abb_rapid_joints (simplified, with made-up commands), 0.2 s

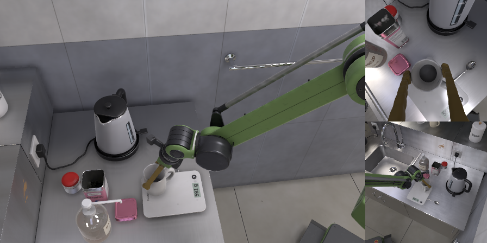R joints 65 48 140 -4 68 12, 404 -790 103, 10 -37 -92, -97 -25 0, 85. Torso joints 387. Camera 875 -327 1145, -53 -39 -76, -61 80 2
MoveAbsJ [64.5,48.5,139.9,-3.7,67.5,11.8], v10, fine, tool0;
g_MoveTo 84.8;
Set_torso [387.4];

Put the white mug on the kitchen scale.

MoveAbsJ [64.6,48.5,140.0,-3.8,67.5,11.8], v20, fine, tool0;
g_MoveTo 95.0;
